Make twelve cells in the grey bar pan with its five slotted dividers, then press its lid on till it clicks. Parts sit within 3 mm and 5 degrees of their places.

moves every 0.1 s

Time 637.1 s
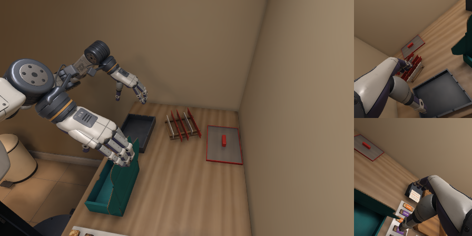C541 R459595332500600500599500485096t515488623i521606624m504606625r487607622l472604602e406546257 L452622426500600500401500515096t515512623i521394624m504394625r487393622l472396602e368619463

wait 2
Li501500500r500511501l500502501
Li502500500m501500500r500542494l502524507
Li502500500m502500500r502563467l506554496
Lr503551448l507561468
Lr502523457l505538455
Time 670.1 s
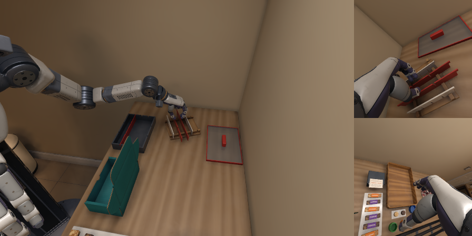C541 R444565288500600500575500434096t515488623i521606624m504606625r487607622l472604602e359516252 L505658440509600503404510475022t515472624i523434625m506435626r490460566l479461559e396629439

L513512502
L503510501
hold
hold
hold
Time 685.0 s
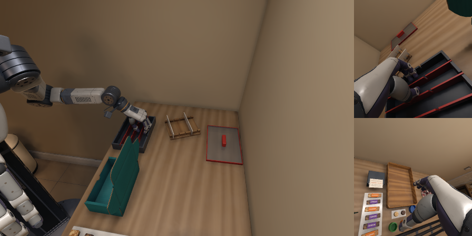C541 R444565288500600500575500434096t515488623i521606624m504606625r487607622l472604602e359516252 L458668426509600499401509514021t515472624i525435625m506437624r490460559l479461554e348624436

Li499500500m500497501r500500503l500500502
Lm500497501r500500502l500499503
Lr500500502l500500504
Lm500497501r500500502l500500503
L500496500m500497501r500500502
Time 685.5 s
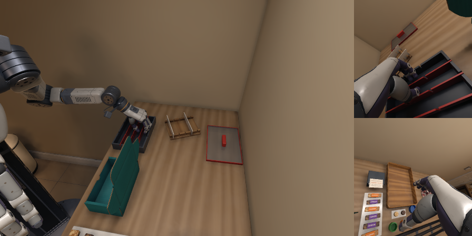C541 R444565288500600500575500434096t515488623i521606624m504606625r487607622l472604602e359516252 L458668426509600499401509514022t515472624i524435625m506435625r490460564l478461559e348624436

L500490500m500497501r500500502
L503481501500499500500m500499501r500500502
L506472503m500501500l501500500
L519473507500496500500
L537483513500492500500
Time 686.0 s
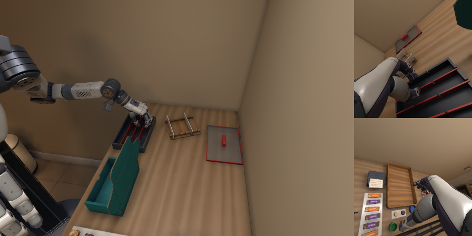C541 R444565288500600500575500434096t515488623i521606624m504606625r487607622l472604602e359516252 L461658428509600500401509511022t515472624i524435625m506434626r490460566l479461559e352623440

L553494518500489499500
L559499521500488499500
L560501522500488499500
L559501522500488499500
L559500522500488499500
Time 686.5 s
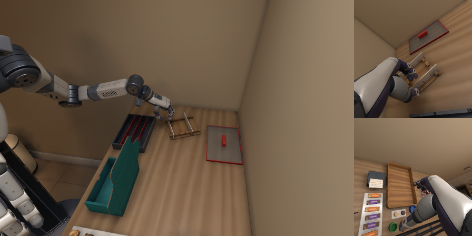C541 R444565288500600500575500434096t515488623i521606624m504606625r487607622l472604602e359516252 L489657438510600501401510491022t515472624i524435625m506434626r490460566l479461559e380629441

L558501521501488499500
L552502519501489499500
L544503515501491499500
L531506511500493499500
L516510506
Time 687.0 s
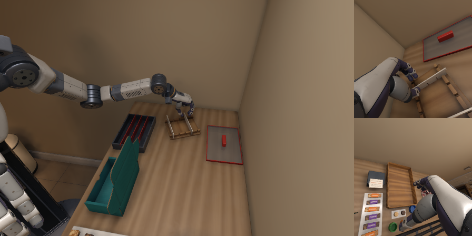C541 R444565288500600500575500434096t515488623i521606624m504606625r487607622l472604602e359516252 L514658447510599502404511474022t515472624i524435625m506434626r490460566l479461559e404628439

L505511502
L501506500501500500500
hold
hold
L500504500t500497501i500505500m500506500
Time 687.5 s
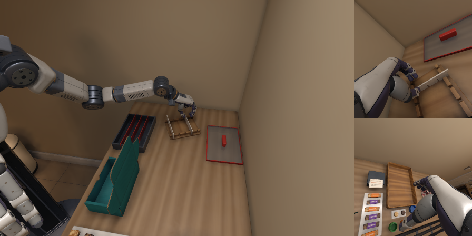C541 R444565288500600500575500434096t515488623i521606624m504606625r487607622l472604602e359516252 L515661447510599503404511473022t515472624i524435625m506434626r490460566l479461559e405628438

L500508500
L500513500t500496500i500505500m500506499
L500516500t500494500i500505500m500506500
L500514500i500505500m500505500
L500508500t500495500i500506500m500505500
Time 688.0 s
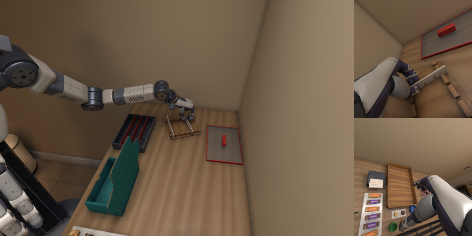C541 R444565288500600500575500434096t515488623i521606624m504606625r487607622l472604602e359516252 L515667447510599503404511473007t515465625i524443626m506443626r490460566l479461559e405629436

L500503500t500495500i500506500m500506500
Lt500495500i500506500
Lt500498500i500503500m500501500
L500499500t500493497i499503498m500502498r500500499
L500494500t501488495i498505497m499505496r500500497l500500498
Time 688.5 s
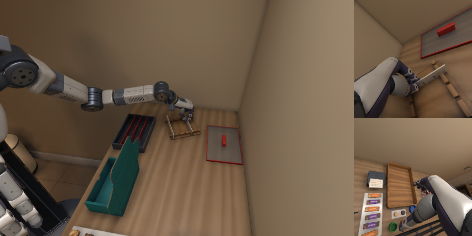C541 R444565288500600500575500434096t515488623i521606624m504606625r487607622l472604602e359516252 L515667447510599503404511473000t515463625i524449626m506447626r490460566l479461559e405629436

L500486501t502484494i498505497m499506496
L500474501t502484494i499504497r500500497l501500497
L498467500500502500500m500504498r500500497
L488472497500511500500i499505497r500500497l501499498
L477482496500522500500t502486495m500505498r500500497l500500498
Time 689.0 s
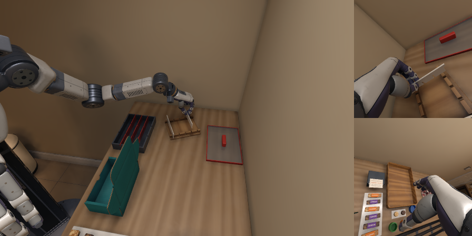C541 R444565288500600500575500434096t515488623i521606624m504606625r487607622l472604602e359516252 L514656447511599503403511479000t515461624i524447625m506447625r490460561l479460556e404626440

L469492495500530500500
L466497495499532500500i498507497m500506497r500500497l500500498
L465500495499533500500
L465500495500534500500
L466500494500534500500m499506497r500499499l500499498
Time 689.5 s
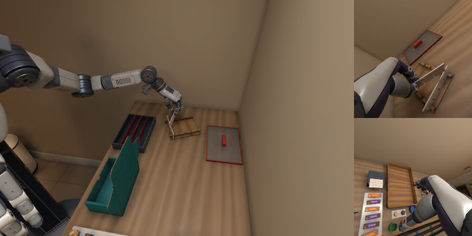C541 R444565288500600500575500434096t515488623i521606624m504606625r487607622l472604602e359516252 L497654444511599497406511532000t515461624i523447625m507447625r491460558l479460553e390620450

L466501494499534500500
L466501494499534501500
L466501494499534501500r499499499l500499499
L466501494500534500500
L466501494500534500500
